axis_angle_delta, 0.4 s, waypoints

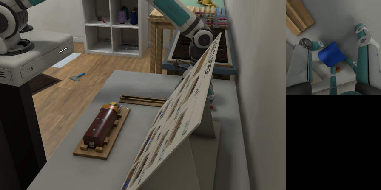R 660 232 816, -1 0 -100, 97 24 -1, 77, tips 0 -47 147, 89 -29 145, 28 38 147, -27 38 146, -112 -36 129. Base. Camera 788 -694 1364, -30 82 -50, 94 34 0

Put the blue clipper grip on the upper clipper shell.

position: 0.0 0.0 0.0; rotation: 0.61 -0.79 0.10 0.1; gripper: 6.6; thumb: 0.0 0.7 0.0; index: 0.0 0.0 0.0; middle: -0.3 -0.4 0.0; ring: 0.3 -0.3 0.0; little: 0.0 0.0 0.0
